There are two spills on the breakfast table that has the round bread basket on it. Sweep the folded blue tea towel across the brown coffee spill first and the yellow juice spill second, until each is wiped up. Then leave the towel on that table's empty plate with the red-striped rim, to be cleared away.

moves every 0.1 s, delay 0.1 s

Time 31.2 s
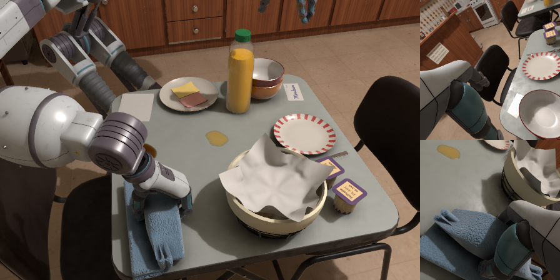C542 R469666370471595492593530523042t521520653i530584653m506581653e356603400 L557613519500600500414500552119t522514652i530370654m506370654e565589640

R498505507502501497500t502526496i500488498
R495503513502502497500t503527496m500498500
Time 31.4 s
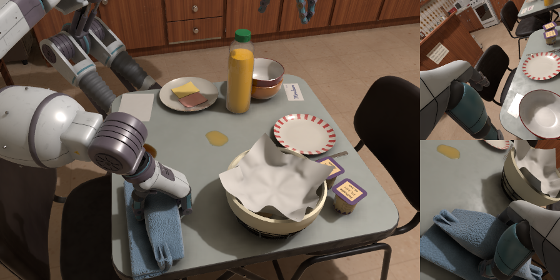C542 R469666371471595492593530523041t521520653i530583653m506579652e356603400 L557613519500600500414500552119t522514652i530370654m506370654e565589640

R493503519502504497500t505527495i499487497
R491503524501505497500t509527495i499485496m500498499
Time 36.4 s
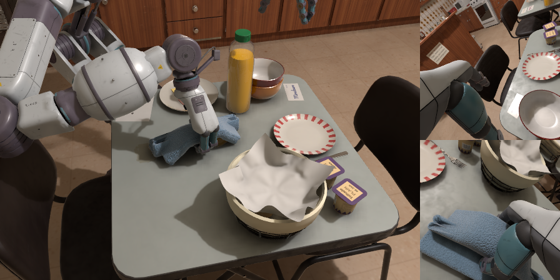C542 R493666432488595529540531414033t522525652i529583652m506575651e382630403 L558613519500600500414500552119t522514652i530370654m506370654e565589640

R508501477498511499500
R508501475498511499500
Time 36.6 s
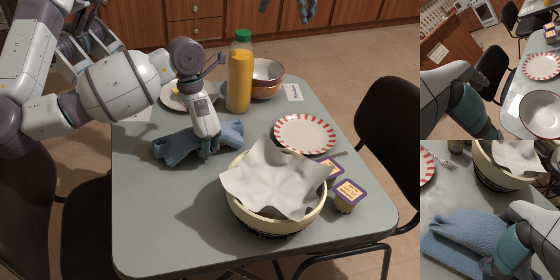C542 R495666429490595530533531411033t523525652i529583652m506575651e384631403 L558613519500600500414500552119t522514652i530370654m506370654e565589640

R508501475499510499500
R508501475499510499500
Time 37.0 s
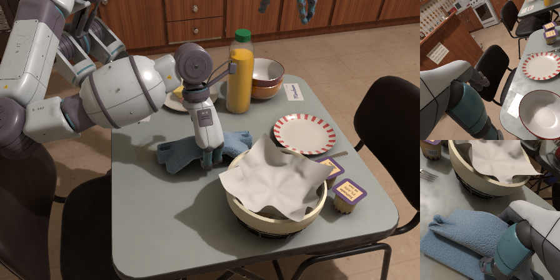C542 R498666419494595531520531407033t522525652i529583652m506575651e386631403 L558613519500600500414500552119t522514652i530370654m506370654e565589640

R502501491
Rt505546485
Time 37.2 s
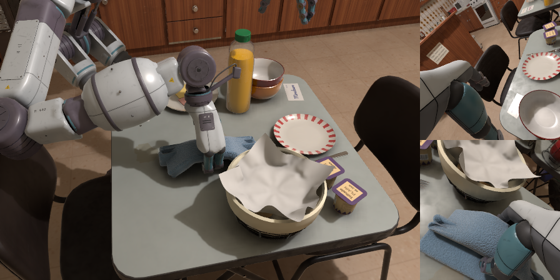C542 R499666416495595531516531406033t522525652i529583652m506575651e387632403 L558613519500600500414500552119t522514652i530370654m506370654e565589640

hold
hold
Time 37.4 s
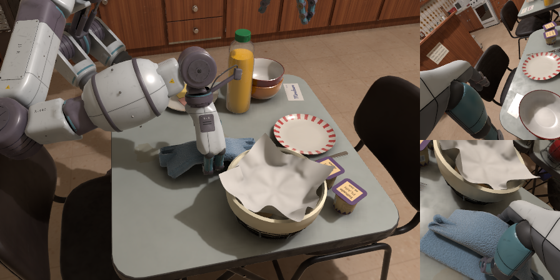C542 R499666415496595531515531406033t522525652i529583652m506575651e387632403 L558613519500600500414500552119t522514652i530370654m506370654e565589640

R500496503e500495498
R499490507e500486494
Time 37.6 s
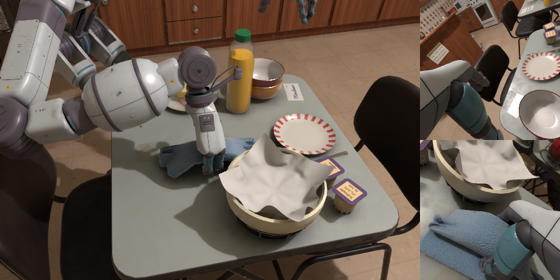C542 R499666415496595531515531406033t522525652i529583652m506575651e387632403 L558613519500600500414500552119t522514652i530370654m506370654e565589640

R499482514e503477490
R499475520e507471488
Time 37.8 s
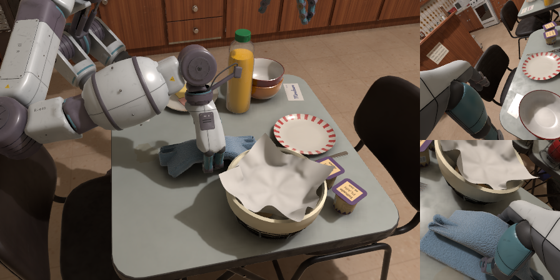C542 R499665416496595530515530406032t521526651i529583652m506575651e387630402 L558613519500600500414500552119t522514652i530370654m506370654e565589640

R503468526500499500500t505544486m501494498e513465486
R508465530501498501500e523464487
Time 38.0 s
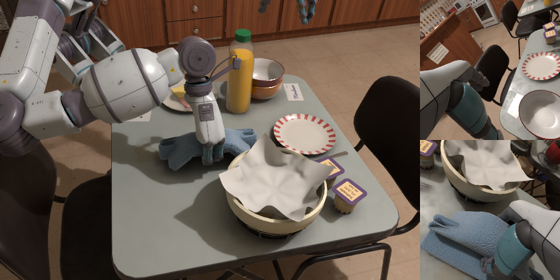C542 R499660420496596529516530406032t521526651i529583652m506575651e388624400 L558613519500600500414500552119t522514652i530370654m506370654e565589640

R517467530501498501500e532468489
R526472529502497500500e539472492
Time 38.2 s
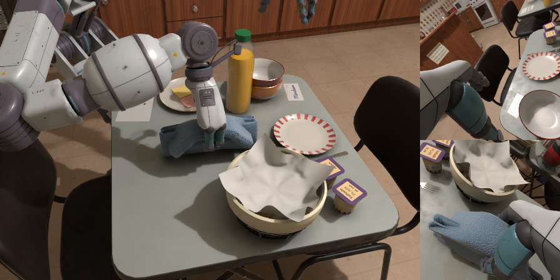C542 R500653426496595529516530406032t521526651i529583652m507575651e392617397 L558613519500600500414500552119t522514652i530370654m506370654e565589640

R536478526502497500500e545472494
R542484523503497501500e548468496
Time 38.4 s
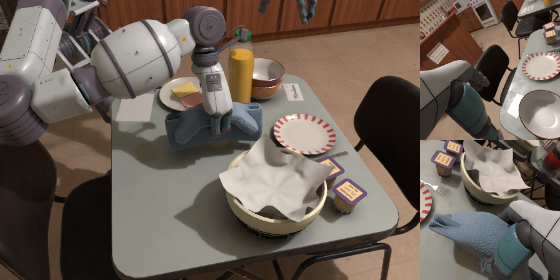C542 R505648432495595530518530406032t521526651i529583652m507575651e400611395 L558613519500600500414500552119t522514652i530370654m506370654e565589640

R547488523504497501500e550465499
R548491523504496501500e550472503
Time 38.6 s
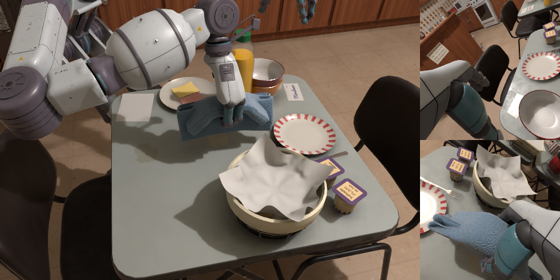C542 R513645436494595531520532407032t521526651i529583652m507575651e410605394 L558613519500600500414500552119t522514652i530370654m506370654e565589640

R548494524505496501500e550487508
R548497524506496501500e549499512
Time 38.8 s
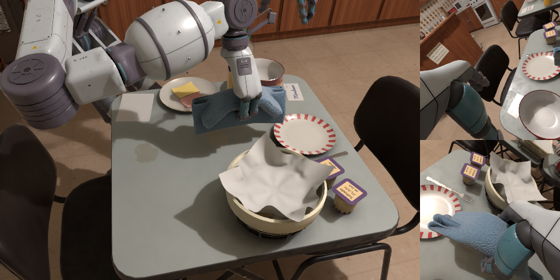C542 R523643441492594534522535409032t521526651i529583652m507575651e420599395 L558613519500600500414500552119t522514652i530370654m506370654e565589640

R549499524506497500500e548502515
R548499525504497500500
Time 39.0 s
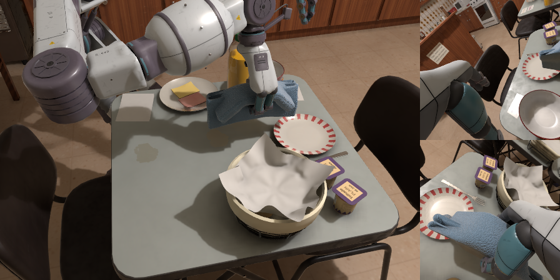C542 R532642446490592537524539411032t521526651i529583652m507575651e430598397 L558613519500600500414500552119t522514652i530370654m506370654e565589640

R546499525503497500500
R544500524503497500500
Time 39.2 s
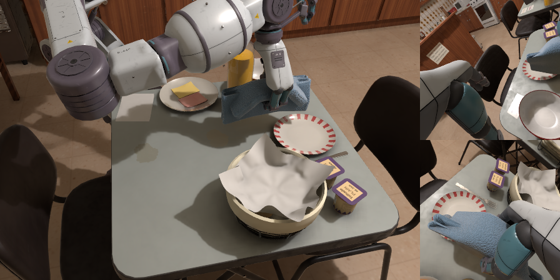C542 R542642451489591540525542413032t521526651i529583652m507575651e440599401 L558613519500600500414500552119t522514652i530370654m506370654e565589640

R538500519502497500500
R531500516501497500500
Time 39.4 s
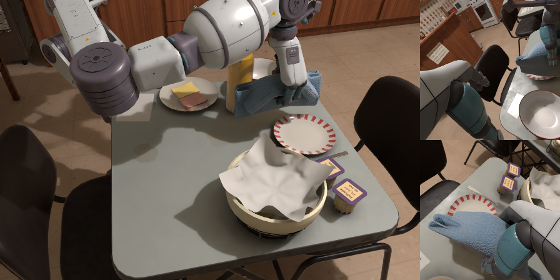C542 R551642456487590542527544414032t521526651i529583652m507575651e449599405 L558613519500600500414500552119t522514652i530370654m506370654e565589640

R522499511
R514499508501499499500e511497506
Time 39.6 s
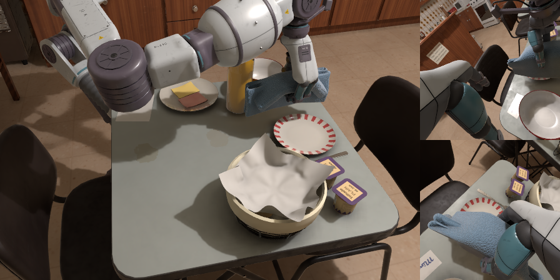C542 R557642460485589543529545416032t521526651i529583652m507575651e456600409 L558613519500600500414500552119t522514652i530370654m506370654e565589640

R507499503
hold
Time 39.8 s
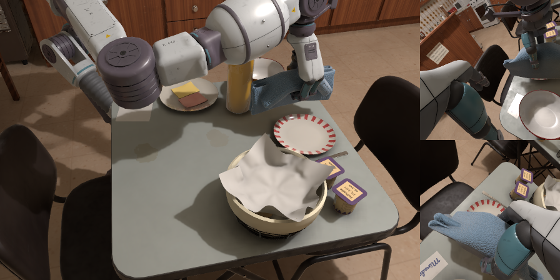C542 R561642462485589543529546416032t521526651i529583652m507575651e459599410 L558613519500600500414500552119t522514652i530370654m506370654e565589640

hold
hold
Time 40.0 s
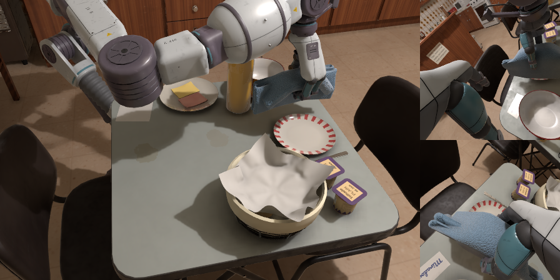C542 R561642462485589543530546416032t521526651i529583652m507575651e459599411 L558613519500600500414500552119t522514652i530370654m506370654e565589640

hold
R500506498
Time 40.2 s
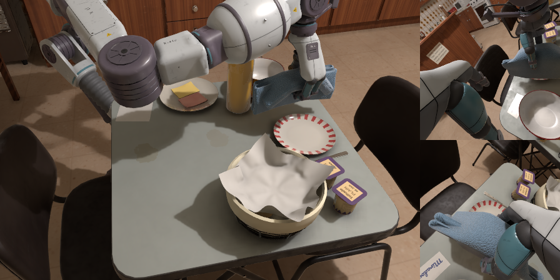C542 R561642462486589543530546416032t521526651i529583652m507575651e459599411 L558613519500600500414500552119t522514652i530370654m506370654e565589640

R502513496500500501500
R504520489
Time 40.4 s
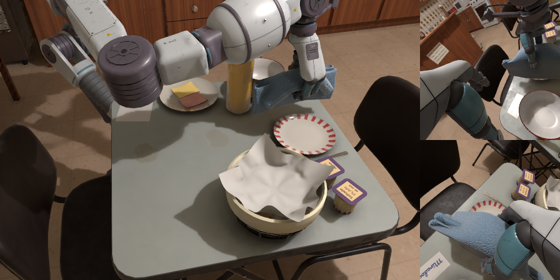C542 R561642462486589543530546416032t521526651i529583652m507575651e459599411 L558613519500600500414500552119t522514652i530370654m506370654e565589640

R506520483
R507517477498501500500
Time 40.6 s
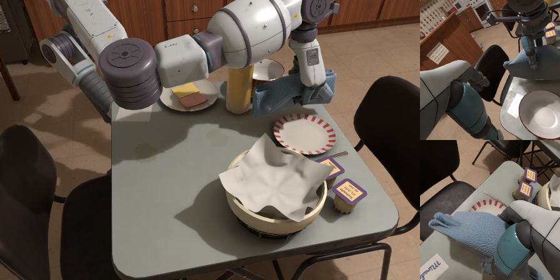C542 R562646460485589543529546416032t521526651i529583652m507575651e459601411 L558613519500600500414500552119t522514652i530370654m506370654e565589640

R508511476497501499500
R509506475497500498500
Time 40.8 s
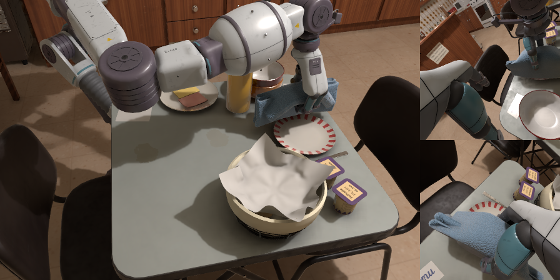C542 R563650456485589543529546416032t521526651i529583652m507575651e458602411 L558613519500600500414500552119t522514652i530370654m506370654e565589640

R508505476497500498500
R508505476497500499500
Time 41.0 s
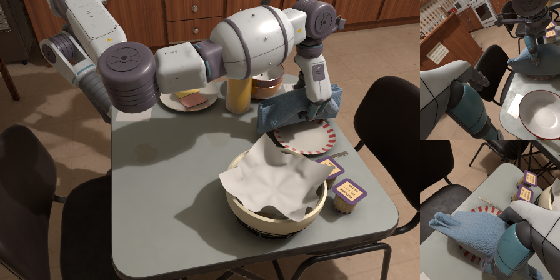C542 R565652451485590541529544415032t521526651i529583652m507575651e458603410 L558613519500600500414500552119t522514652i530370654m506370654e565589640

R507506477496500499500e500496499
R507507479496500498500e498496498
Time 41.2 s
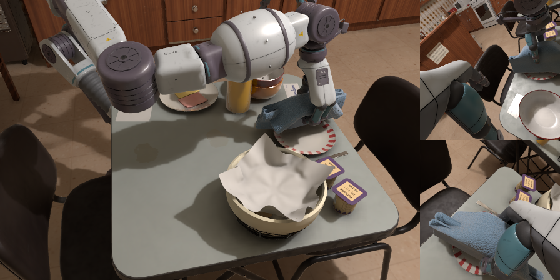C542 R567653446486591539530542414032t521526651i529583652m507575651e458602410 L558613519500600500414500552119t522514652i530370654m506370654e565589640

R506507482495500498500
R505508486495500498500t504544486
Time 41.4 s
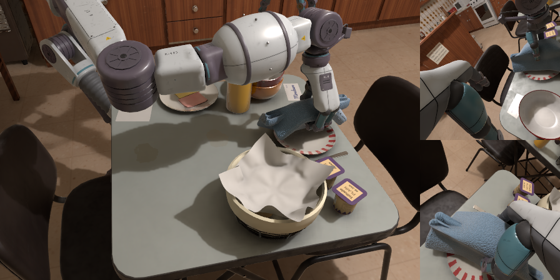C542 R568654441487592537530539413032t521526651i529583652m507575651e457601410 L558613519500600500414500552119t522514652i530370654m506370654e565589640

R503508491496500498500
R501506495
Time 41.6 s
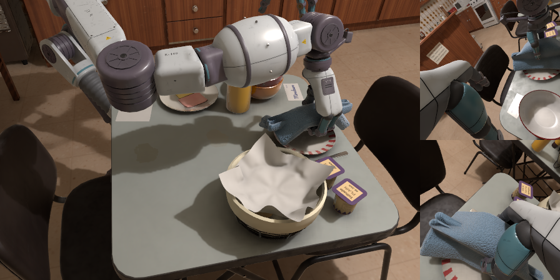C542 R570656438488593534531536412032t521526651i529583652m507575651e457601410 L558613519500600500414500552119t522514652i530370654m506370654e565589640

R500503498
hold
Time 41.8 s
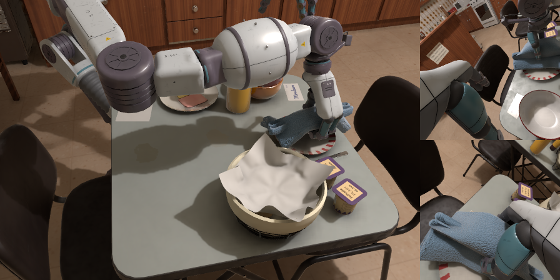C542 R570657437489594533531535411032t521527651i529583652m507575651e457602410 L558613519500600500414500552119t522514652i530370654m506370654e565589640

hold
hold
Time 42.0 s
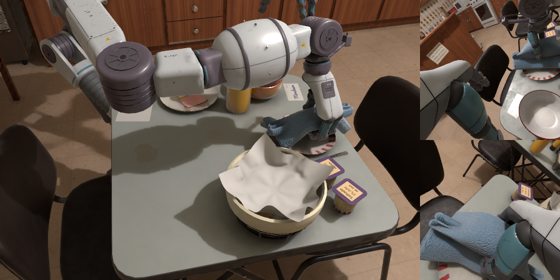C542 R570657437489594533531534411032t521527651i529583652m507575651e457602410 L558613519500600500414500552119t522514652i530370654m506370654e565589640

Rt502523496i500486497m500496499
Rt501500500i500499500m500499500
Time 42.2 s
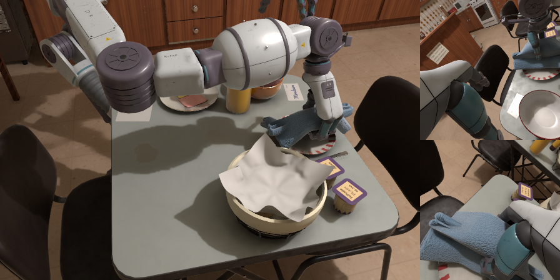C542 R570657437489594532531534411032t521527651i529583652m507575651e457602410 L558613519500600500414500552119t522514652i530370654m506370654e565589640

R500501501t500499500i499500500m500501500
Ri500499500
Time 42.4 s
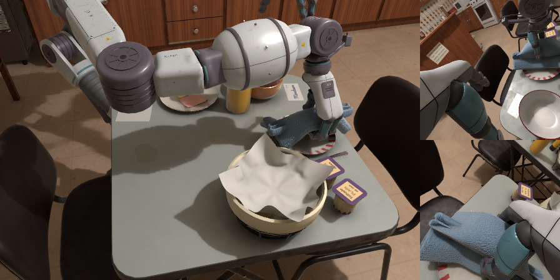C542 R570657437489594532531534411034t521525651i529585653m507575651e457602410 L558613519500600500414500552119t522514652i530370654m506370654e565589640

Rt500501500i500499500m500502500
Rt500501500i501500500
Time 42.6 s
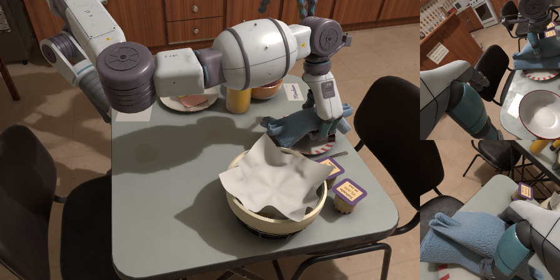C542 R570657437489594532531534411037t521523651i529585653m507576651e457602410 L558613519500600500414500552119t522514652i530370654m506370654e565589640

Rt500497500i500504500m500506501
Rt500493501i500511501m500515502
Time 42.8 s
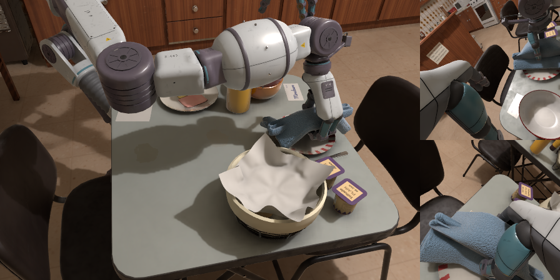C542 R570658437489594532531534411038t521523651i529586653m507577651e457602410 L558613519500600500414500552119t522514652i530370654m506370654e565589640

Rt501488501i500518501m500521502
Rt501488501i500521501m499520502
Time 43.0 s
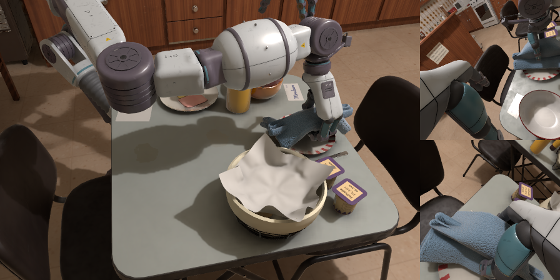C542 R570658437489594533531534411047t521520652i529591653m507584652e457602410 L558613519500600500414500552119t522514652i530370654m506370654e565589640

Rt501489501i501521500m499516502
Rt500490501i501519499m499513501
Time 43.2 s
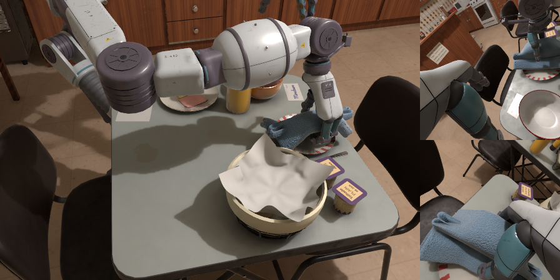C542 R570658437489594533531534411069t521512653i529605654m506598653e457602410 L558613519500600500414500552119t522514652i530370654m506370654e565589640

Rt500490500i501517498m500512500
Rt500490500i500513498m500512500
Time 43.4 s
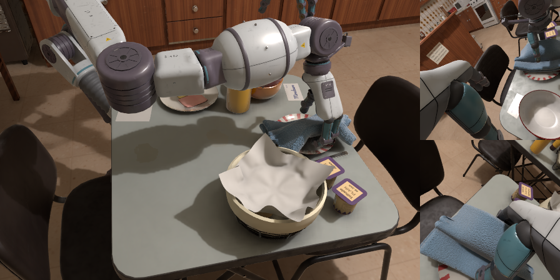C542 R570658437489594533531534411087t521505653i530619654m506607655e457602410 L558613519500600500414500552119t522514652i530370654m506370654e565589640

Rt500490500i500510498m500511500
Rt500495500i499505499
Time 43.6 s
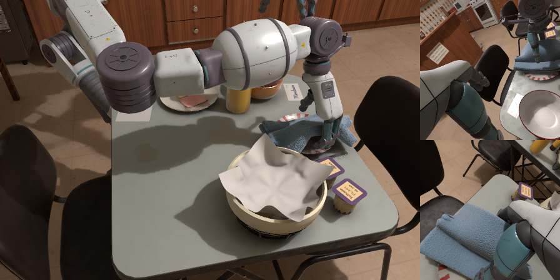C542 R570658437489594533531534411103t521499653i531629652m506615654e457602410 L558613519500600500414500552119t522514652i530370654m506370654e565589640

Rt500499500i499500501
Ri499496502
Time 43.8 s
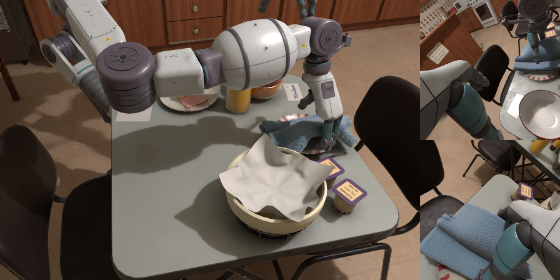C542 R570658437489594533531534411114t521493653i530634651m506621655e457602410 L558613519500600500414500552119t522514652i530370654m506370654e565589640

Ri500493503
Ri500492502
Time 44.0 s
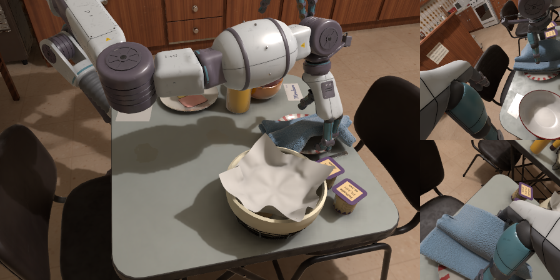C542 R570658437489594532531534411113t521494653i530633652m506622654e457602410 L558613519500600500414500552119t522514652i530370654m506370654e565589640

Ri500493502
Ri500494501
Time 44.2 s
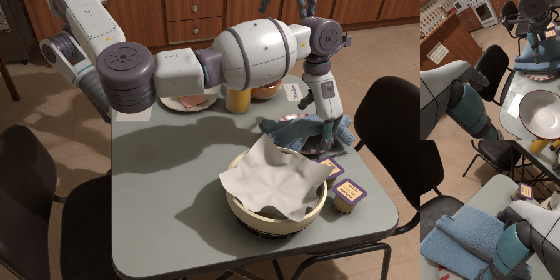C542 R570658437489594532531534411110t521494653i530628654m506622654e457602410 L558613519500600500414500552119t522514652i530370654m506370654e565589640

hold
Ri500497500
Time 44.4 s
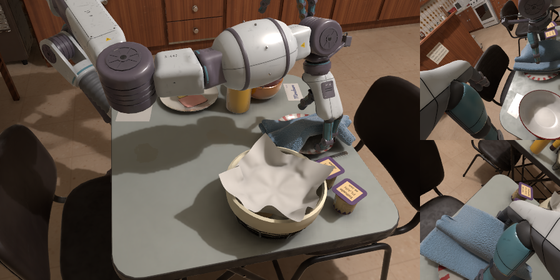C542 R570658437489594532531534411108t521494653i530624655m506622654e457602410 L558613519500600500414500552119t522514652i530370654m506370654e565589640

R501500500
hold
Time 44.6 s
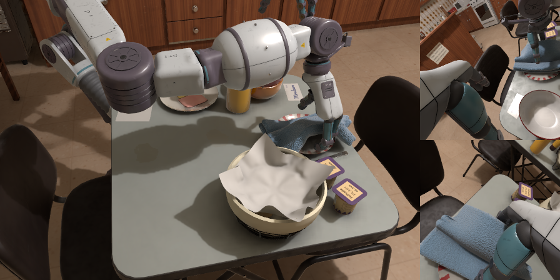C542 R570658437489594533531534411107t521494653i530622655m506622654e457602410 L558613519500600500414500552119t522514652i530370654m506370654e565589640

hold
hold
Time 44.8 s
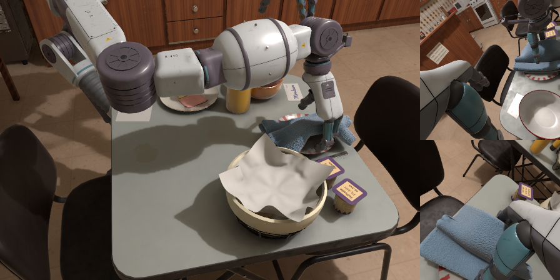C542 R570658437489594533531534411107t521494653i530622655m506622654e457602410 L558613519500600500414500552119t522514652i530370654m506370654e565589640

R500493499
R500484498i501501500
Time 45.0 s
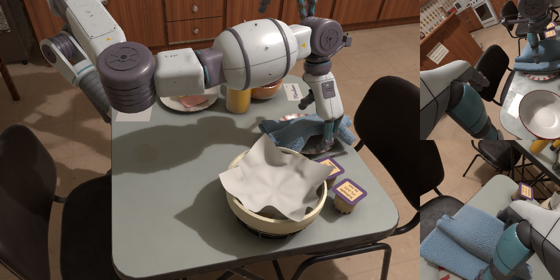C542 R570658437489594533531534411107t521494653i530622655m506622654e457602410 L558613519500600500414500552119t522514652i530370654m506370654e565589640

R501472497
R501464497e505481499
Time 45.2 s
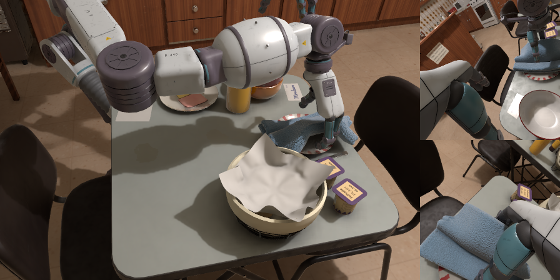C542 R570655436489594533531534411107t521494653i530622655m506622654e457601410 L558613519500600500414500552119t522514652i530370654m506370654e565589640

R502456497e505476499
R501454498i499500500e506477500
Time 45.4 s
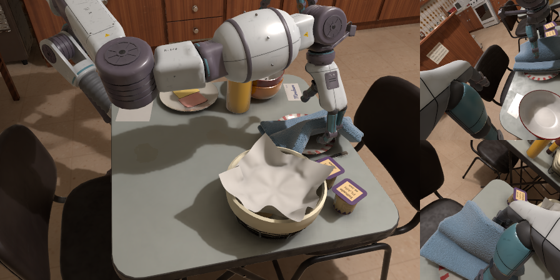C542 R571648436489594532531534411108t521494653i531623655m506622654e458598410 L558613519500600500414500552119t522514652i530370654m506370654e565589640

R501455499e504478500
R500461500
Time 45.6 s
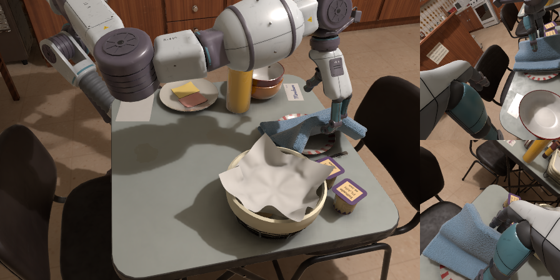C542 R571639435489594532531534411108t521494653i530623655m506622654e458593409 L558613519500600500414500552119t522514652i530370654m506370654e565589640

R500470500i500499500
R500480500
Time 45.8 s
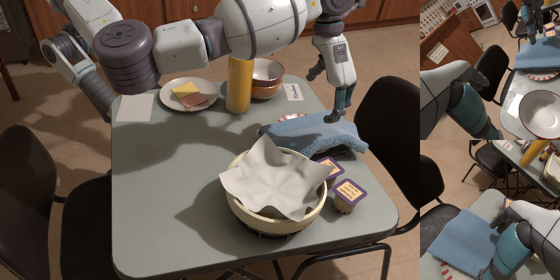C542 R571631435489594532531534411108t521494653i530623655m506622654e459589409 L558613519500600500414500552119t522514652i530370654m506370654e565589640

R500490500i500499500
hold
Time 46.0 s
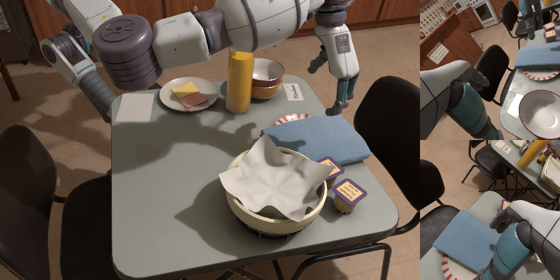C542 R571626435489594532531534411107t521494653i530622655m506622654e460587410 L558613519500600500414500552119t522514652i530370654m506370654e565589640

hold
hold
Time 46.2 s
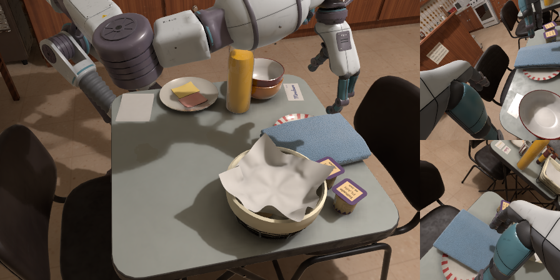C542 R571625435489594533531534411107t521494653i530622655m506622654e460587410 L558613519500600500414500552119t522514652i530370654m506370654e565589640

R503504497
R507510494500500501500
